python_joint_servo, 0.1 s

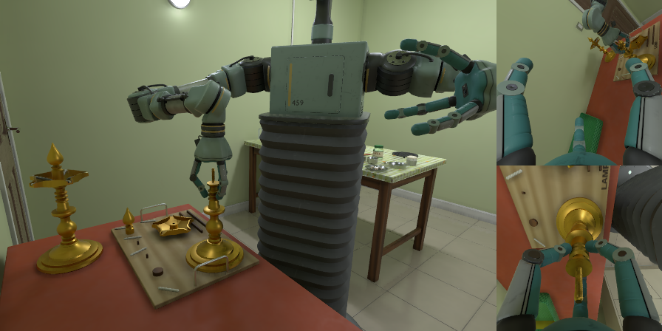R joints 68 45 -79 130 -145 119 104, 370 -185 201, 0 -1 -100, -47 88 -1, 27, tips 0 -22 147, 22 7 146, -15 14 147. L joints 45 84 -48 118 -27 50 147, 411 225 452, 25 -96 -10, -88 -18 -43, 142, tips 0 82 147, 71 -41 147, -71 -41 147. Torso joints 467. Base. Camera 974 185 459, -88 -40 -25, -41 91 1
right.servo_j([1.190, 0.790, -1.370, 2.274, -2.539, 2.084, 1.814])
right.gripper.move(0.027)
right.move_thumb(0.000, -0.022, 0.147)
right.move_index(0.022, 0.007, 0.146)
right.move_middle(-0.015, 0.014, 0.147)
left.servo_j([0.789, 1.461, -0.838, 2.067, -0.468, 0.870, 2.568])
left.gripper.move(0.142)
left.move_thumb(0.000, 0.082, 0.147)
left.move_index(0.071, -0.041, 0.147)
left.move_middle(-0.071, -0.041, 0.147)
torso.move(0.467)
base.move(0.000, 0.000, 0.000)

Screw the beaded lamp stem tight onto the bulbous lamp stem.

right.servo_j([1.188, 0.790, -1.368, 2.274, -2.539, 2.085, 1.817])
right.gripper.move(0.036)
right.move_thumb(0.000, -0.027, 0.147)
right.move_index(0.026, 0.011, 0.146)
right.move_middle(-0.022, 0.017, 0.147)
